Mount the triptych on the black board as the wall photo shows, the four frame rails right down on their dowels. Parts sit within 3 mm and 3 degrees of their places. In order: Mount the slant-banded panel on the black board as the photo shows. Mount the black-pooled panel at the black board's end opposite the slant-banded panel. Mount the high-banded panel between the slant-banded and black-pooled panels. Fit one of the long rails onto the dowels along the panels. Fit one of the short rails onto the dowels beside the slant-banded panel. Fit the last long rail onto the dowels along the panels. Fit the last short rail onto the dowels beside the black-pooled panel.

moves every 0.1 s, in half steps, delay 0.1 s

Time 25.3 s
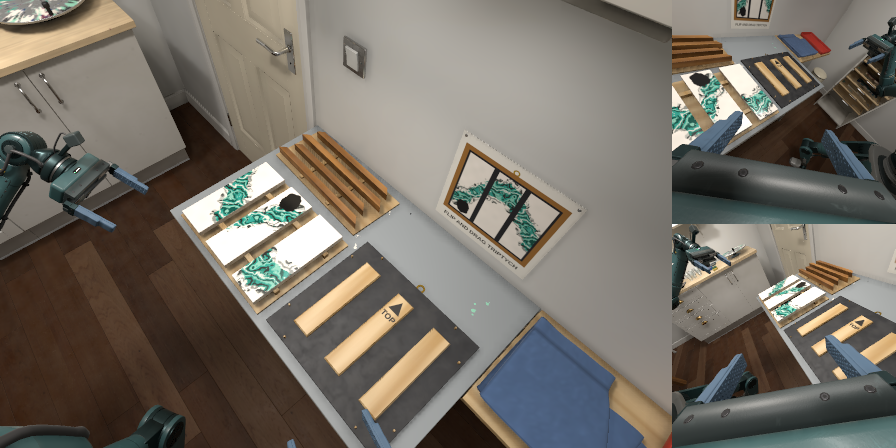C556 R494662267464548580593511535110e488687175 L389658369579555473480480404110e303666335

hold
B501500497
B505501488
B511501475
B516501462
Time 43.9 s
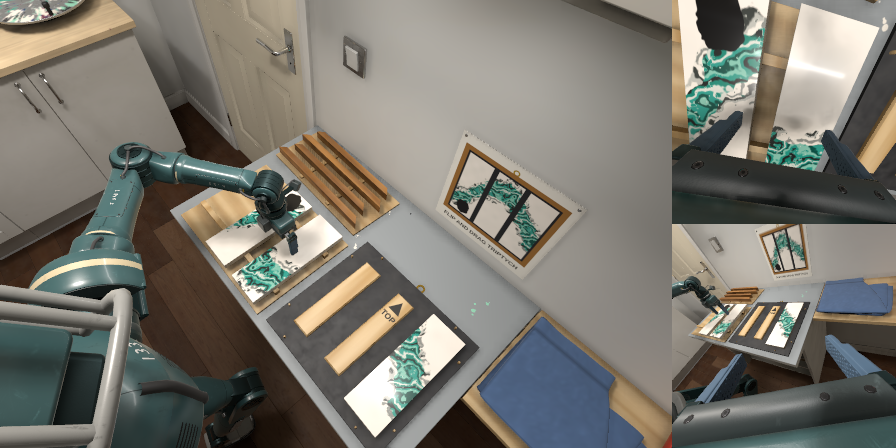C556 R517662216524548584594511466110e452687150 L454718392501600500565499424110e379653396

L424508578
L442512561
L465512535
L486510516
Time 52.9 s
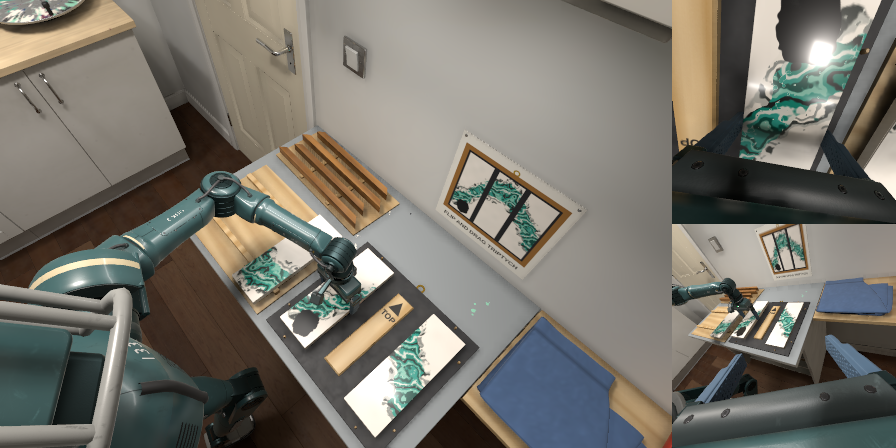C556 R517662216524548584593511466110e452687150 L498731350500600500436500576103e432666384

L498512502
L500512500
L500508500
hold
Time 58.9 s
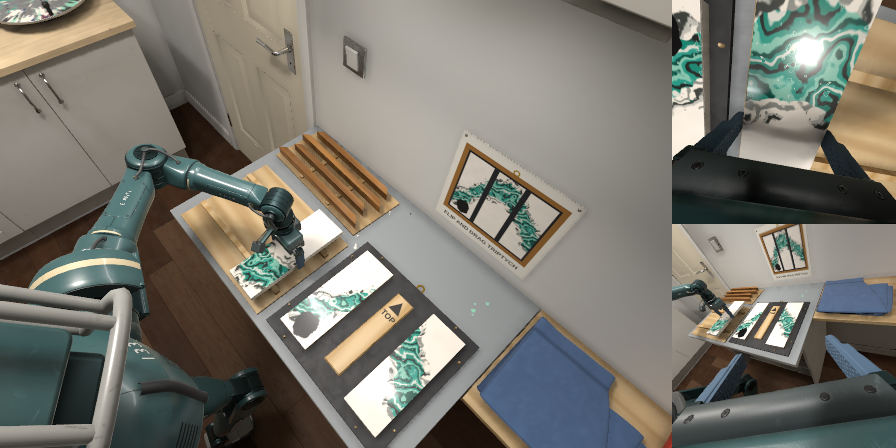C556 R517662216524548584593511466110e452687150 L464721379500600500435500576103e391656397

L500482500
hold
hold
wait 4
L506498494500490500500
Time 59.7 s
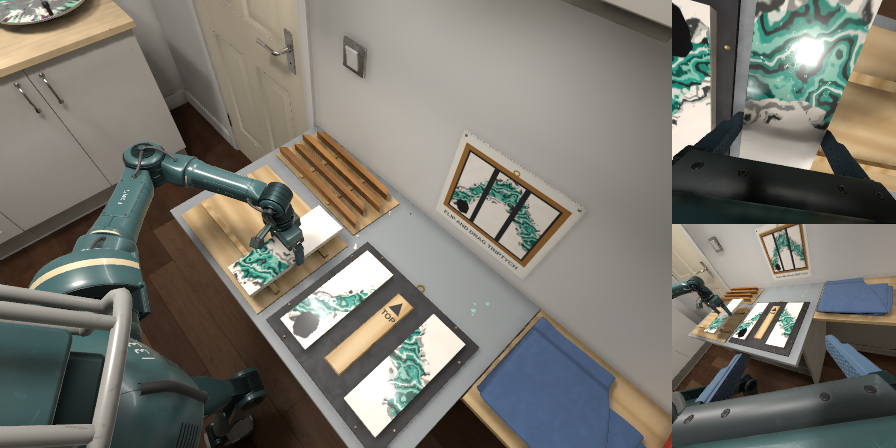C556 R517662216524548584593511466110e452687150 L464719379500600500435500576103e391655397

L514496486500478500500
L525492477500460500500
L535490469500444500500e542500499
L541492463500434500500
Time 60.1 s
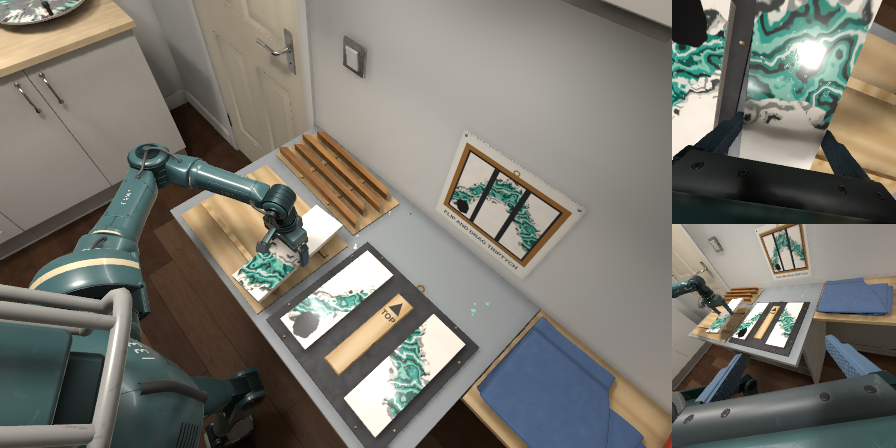C556 R517662216524548584593511466110e452687150 L468718376500600500421500561103e397656397

L543494459498430500500
L543494457498428500500
L543496459500428500500
L545496459500428500500
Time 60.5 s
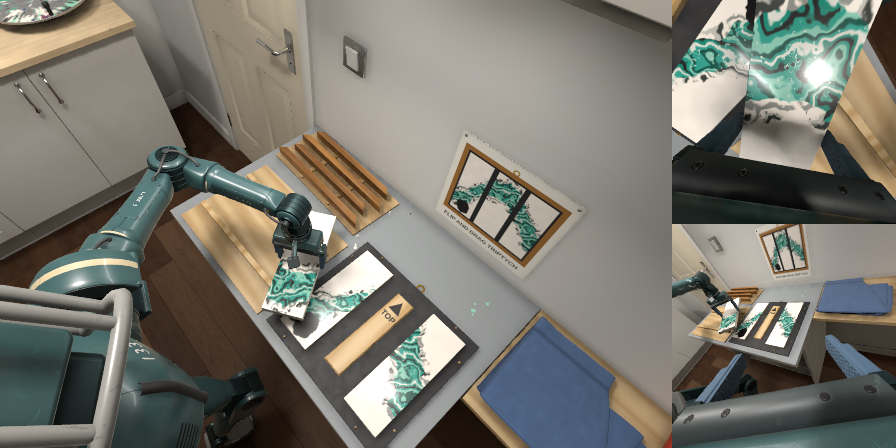C556 R517662216524548584593511466110e452687150 L475716368500600499402500520103e406657396

L543498457500428500500
L543498457500428500500
L543498459500428498500
L543498459500428498500
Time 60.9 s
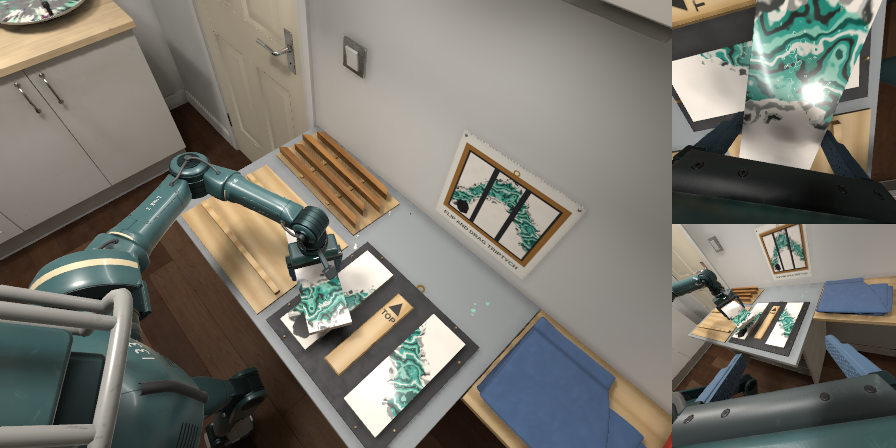C556 R517662216524548584593511466110e452687150 L485716359500600500405500468103e417660393

L543500457500426500500e555504475
L543502457500426500500
L543500457500428500500
L543502457500428500500
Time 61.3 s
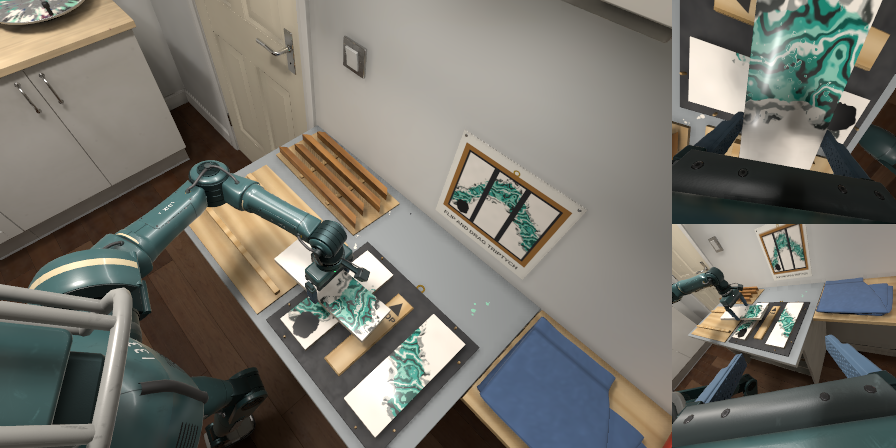C556 R517662216524548584593511466110e452687150 L495716350500600500440500420103e431662386

L543502459500428500500
L543504459500428500500
L543502459500426500500
L543504457500426500500
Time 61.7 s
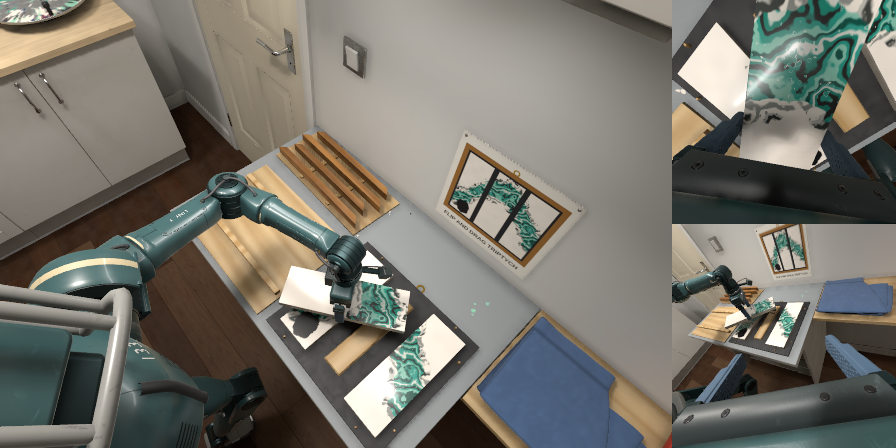C556 R517662216524548584593511466110e452687150 L503717342500600500482500402103e439663381

L545504457500428498500
L545508457500428498500
L541512461500432500500
L533520467500442500500
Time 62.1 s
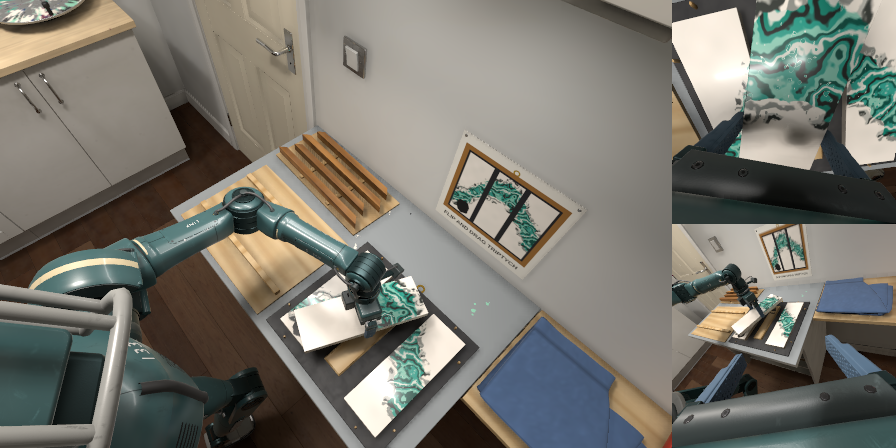C556 R517662216524548584593511466110e452687150 L514718332500600500541500409103e450666369

L525528477500458500500
L514538486500476500500
L506542494500490500500
L502534498
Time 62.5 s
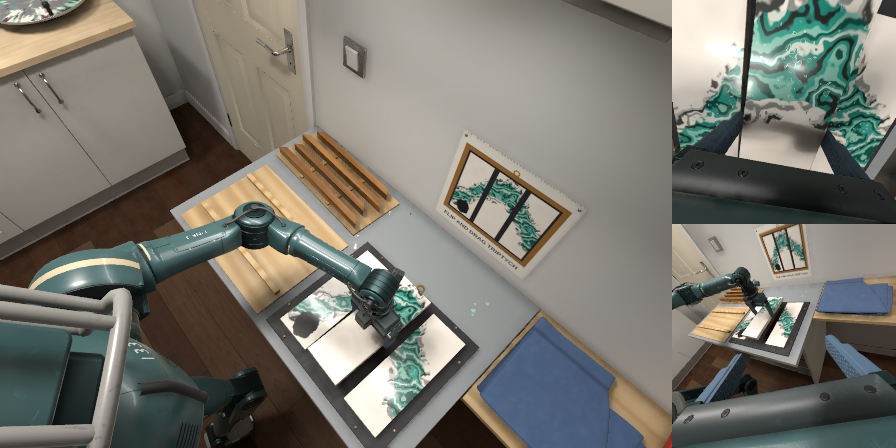C556 R517662216524548584593511466110e452687150 L518725327500600500564500423103e453670364

L498522500
hold
L500502502
hold
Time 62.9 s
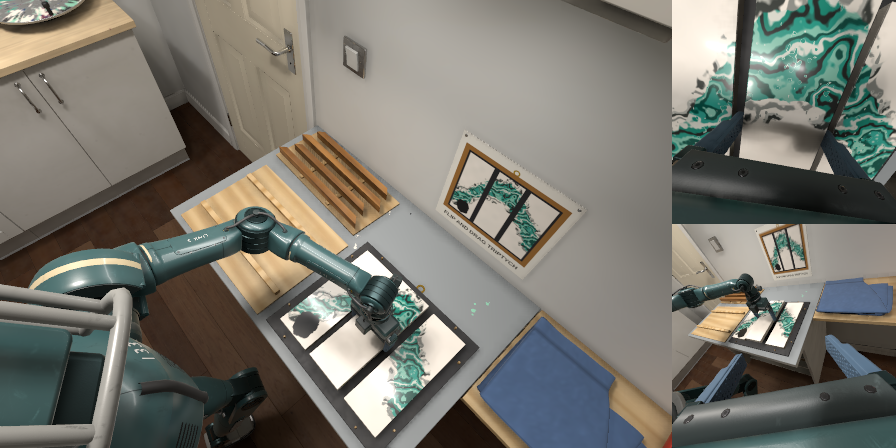C556 R517662216524548584593511466110e452687150 L518729327500600500564500423103e453671364

hold
L500498500500498500500
hold
hold
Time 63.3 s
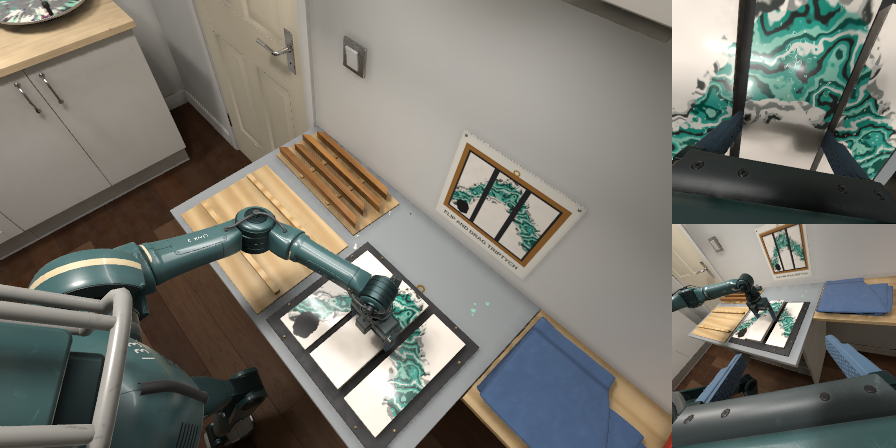C556 R517662216524548584593511466110e452687150 L518729327500600500565500424103e453671364

L500500500
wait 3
L500502500
hold
L500504500
hold
L498504500
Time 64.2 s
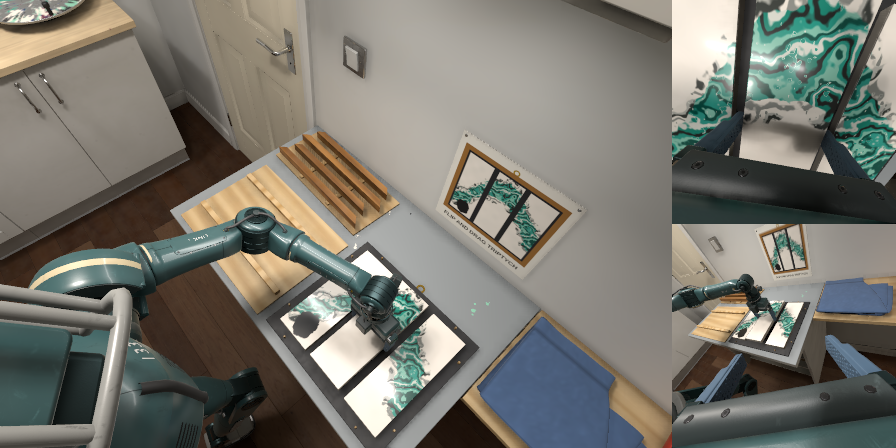C556 R517662216524548584593511466110e452687150 L518730327500600500565500424103e453671364

L498506500
L500510500
L500512500
L500514500
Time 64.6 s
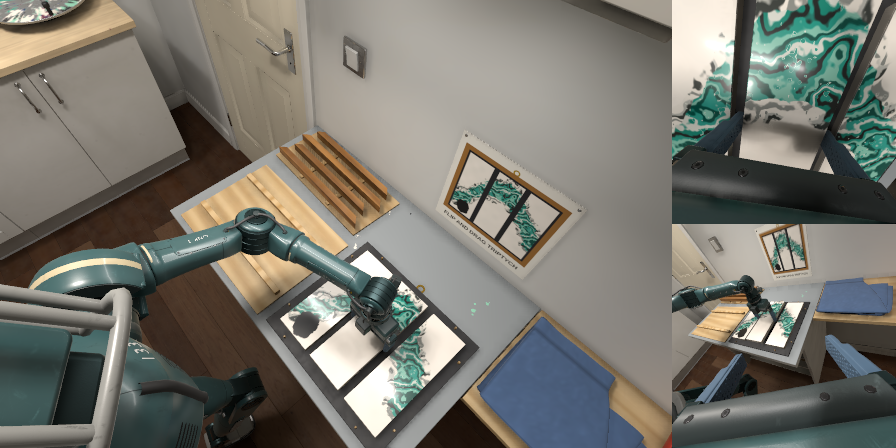C556 R517662216524548584593511466110e452687150 L518732327500600500565500424103e452672364

L500510500
L500506500
hold
L500500498
hold
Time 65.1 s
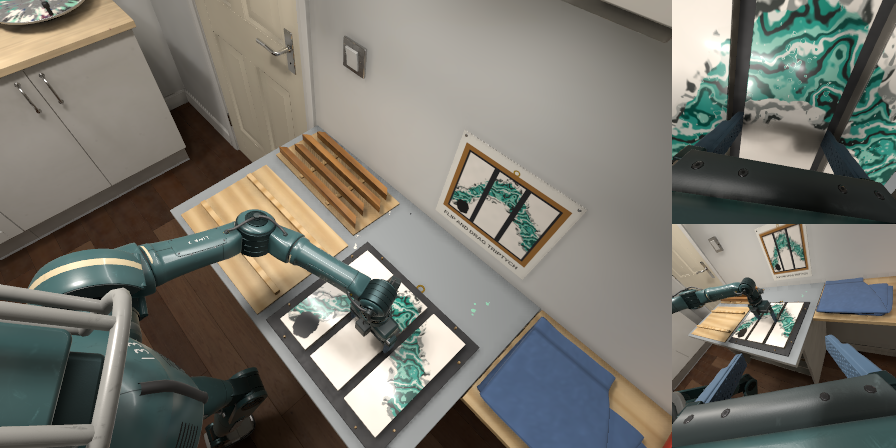C556 R517662216524548584593511466110e452687150 L518733327500600500565500424103e452673363

hold
L500500500
L500500500500500500510
hold
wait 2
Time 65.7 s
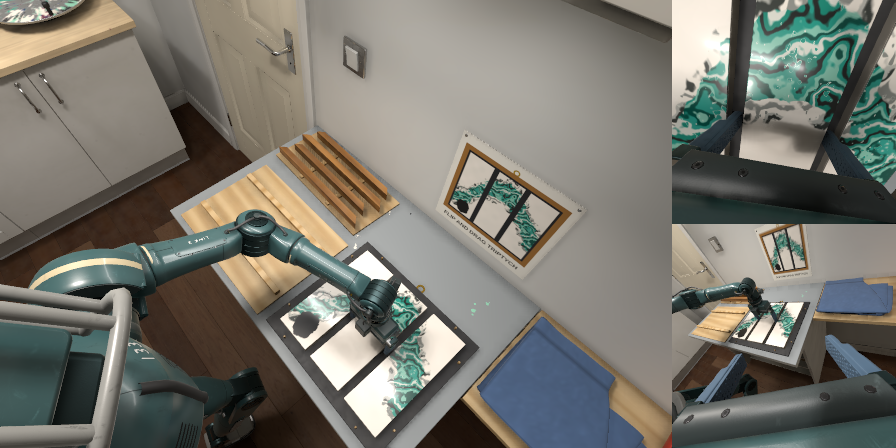C556 R517662216524548584593511466110e452687150 L518733327500600500565500424110e452673363

hold
L500490500
L500476500
L500456500
L500440500
L500432502
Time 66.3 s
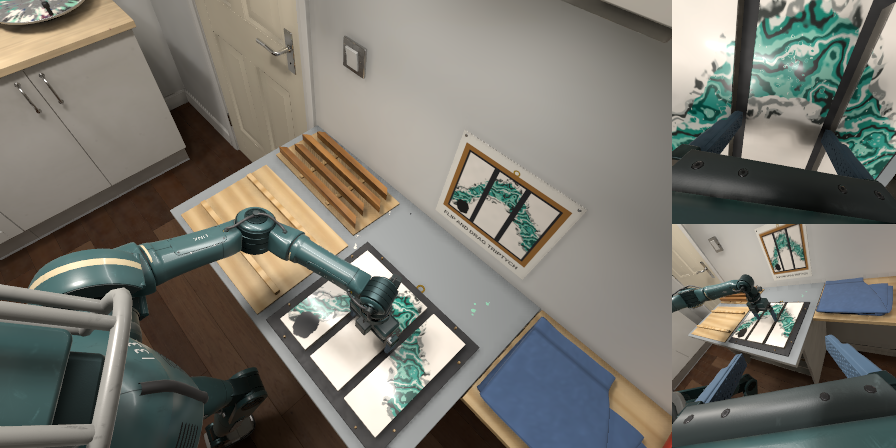C556 R517662216524548584593511466110e452687150 L518727327500600500565500424110e453669365

L500432500
L500450500
L500468500
L500484500
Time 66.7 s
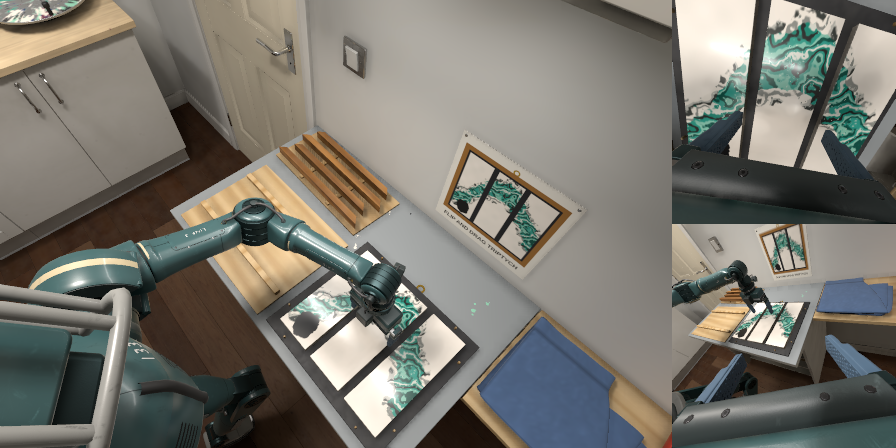C556 R517662216524548584593511466110e452687150 L518715327500600501565500424110e454664366

hold
hold
hold
B502502496
B509508483
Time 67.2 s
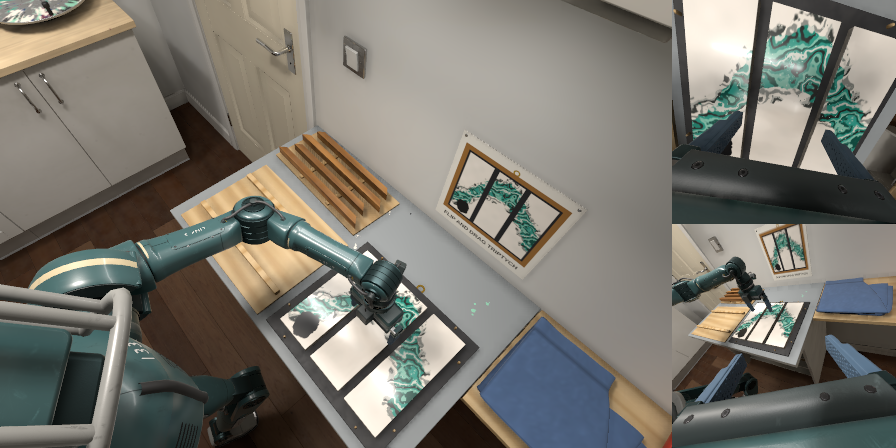C556 R517662216524548584593511466110e452687150 L518713327500600501565500424110e454664366

B519516465
B529523450
B534528441
B535528438
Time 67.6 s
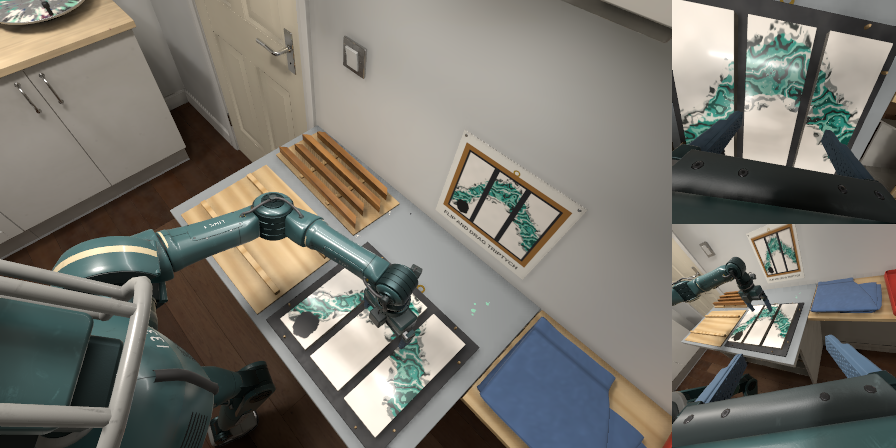C556 R516662214534548581589511456110e443687157 L530713325500600501556500417110e474664371

B532526442
B526521454
L500500500 B517514470
B507505488
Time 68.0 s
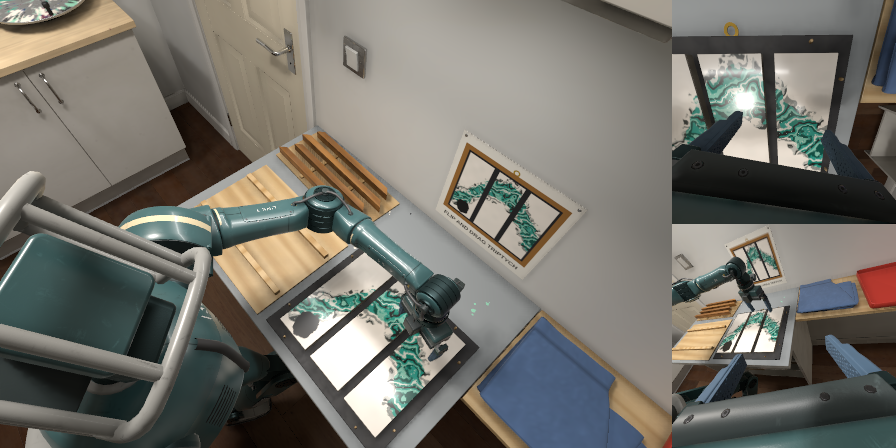C556 R515662212545548575582511444110e436687165 L545714319500600500543500410110e492664373

hold
hold
hold
hold
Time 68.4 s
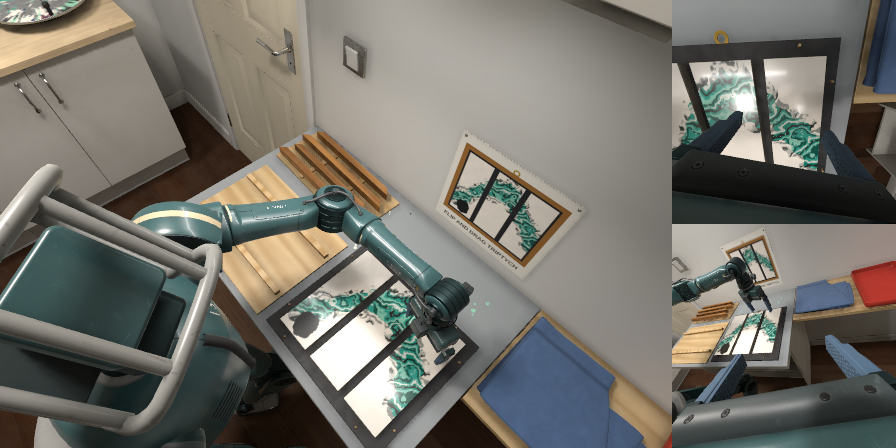C556 R515662211546548574581511442110e435687166 L547713318500600501541500409110e495664373

hold
L500500502500500500496
L496500516500494500500
L487500536500486500487
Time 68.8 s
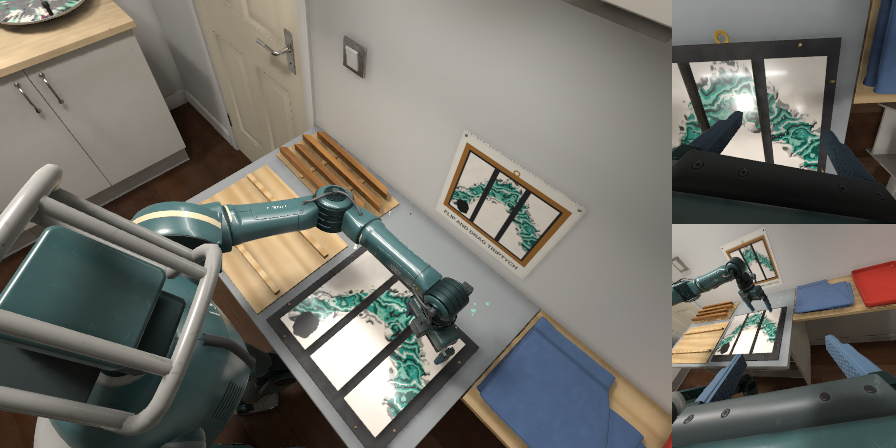C556 R515662212546548574581511442110e435687166 L547713319500600500542500409106e495664374

L478502567500476500500
L470504593500466500485
L465502611500460500500
L463502617500458500484
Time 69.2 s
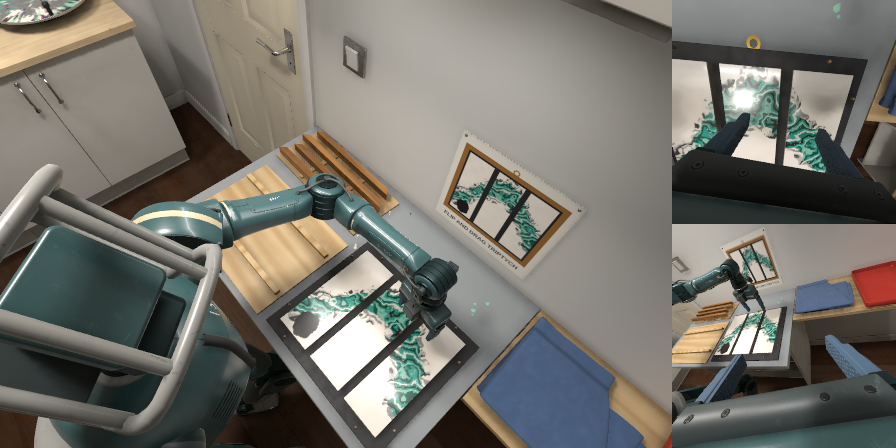C556 R515662212546548574581511442110e435687166 L542714334501600500559500419083e486665389

L461502619500456502500
L461502619500456500485
L463504619500456500500
L463504619504456498484
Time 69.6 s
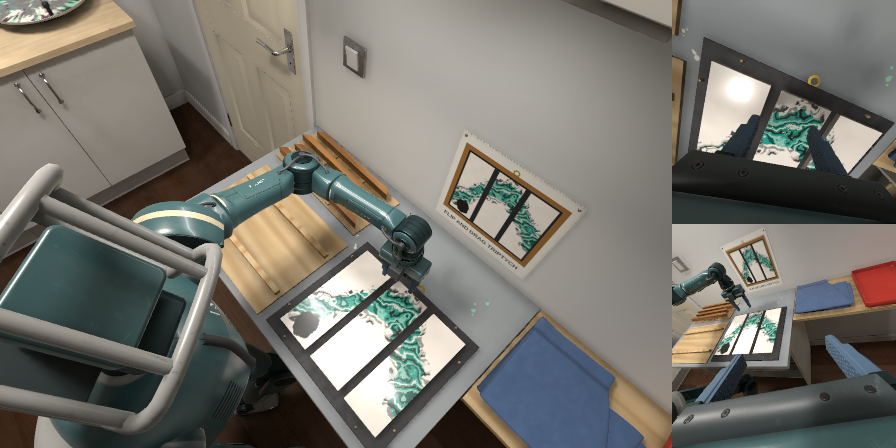C556 R515662212546548574581511442110e435687166 L533714359501600500581499442059e470664406

L463502617508458496500
L461502617514458494485
L461504619522458495500
L463504619526456495493
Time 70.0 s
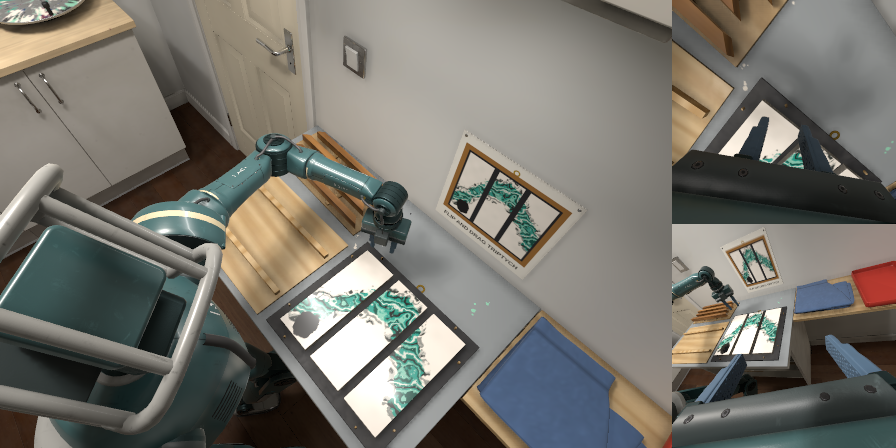C556 R515662212546548574581511442110e435687166 L526715381503600506594499467037e458662413

L463504617528456497500
L463504619530456499500
L461504619530458501500
L461504619530458503500
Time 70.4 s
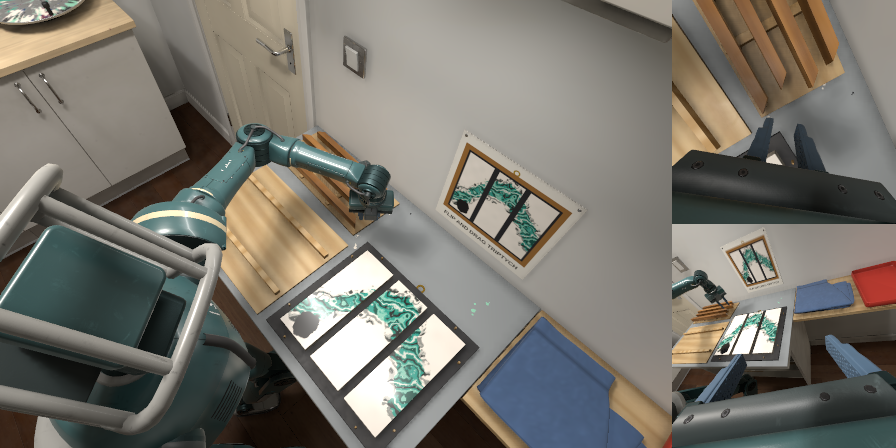C556 R515662212546548574581511442110e435687166 L518716410499596529600500502030e446659419

L463504619530456505500
L463504619530456507500e498492502
L463504617528458511500
L463502617528458511500
